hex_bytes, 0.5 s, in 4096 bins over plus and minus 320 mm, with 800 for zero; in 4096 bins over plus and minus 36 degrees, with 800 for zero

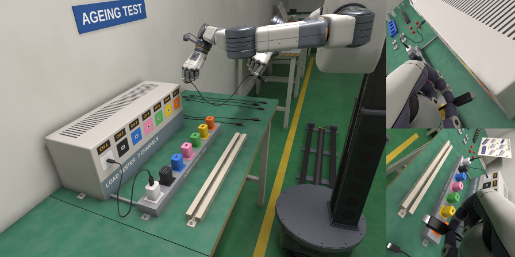R 237 365 1066, -33 93 16, -45 0 -89, 0, tips 17 38 106, 19 52 108, 6 45 63, -10 42 56, -22 42 51. L -42 383 1100, -10 99 6, 58 1 82, 0, tips 17 -38 107, 20 -52 108, 6 -46 62, -10 -43 56, -22 -42 51. Base. Camera 608, -3 49 87, 100 7 0

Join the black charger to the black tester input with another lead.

800800800800800800FF5800800800800800800800800800800800800800800800800800800800800800FFF80080080080080080080080080080080080080080080086ABB7916
